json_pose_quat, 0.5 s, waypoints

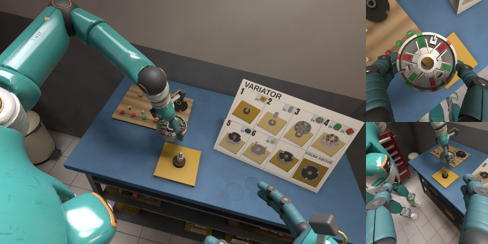R 404 -97 330, -25 83 -50, 97 25 -5, 126, tips 0 -75 146, 12 74 147, -12 74 147. L 441 273 136, 33 5 -94, 16 -99 1, 101, tips 0 60 146, 12 -58 147, -12 -58 147. Base. Camera 217 -133 687, 37 55 -75, 90 -41 14
{"right": {"position": [0.404, -0.097, 0.330], "rotation": [0.408, -0.540, -0.679, -0.285], "gripper": 0.126, "thumb": [0.000, -0.075, 0.146], "index": [0.012, 0.074, 0.147], "middle": [-0.012, 0.074, 0.147]}, "left": {"position": [0.441, 0.273, 0.136], "rotation": [0.011, -0.982, -0.082, -0.171], "gripper": 0.101, "thumb": [0.000, 0.060, 0.146], "index": [0.012, -0.058, 0.147], "middle": [-0.012, -0.058, 0.147]}, "base": [0.000, 0.000, 0.000]}

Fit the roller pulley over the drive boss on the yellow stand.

{"right": {"position": [0.403, -0.097, 0.330]}, "left": {"position": [0.447, 0.187, 0.125], "rotation": [0.004, -0.984, -0.046, -0.173], "gripper": 0.086, "thumb": [0.000, 0.036, 0.147], "index": [0.012, -0.038, 0.148], "middle": [-0.012, -0.038, 0.148]}}
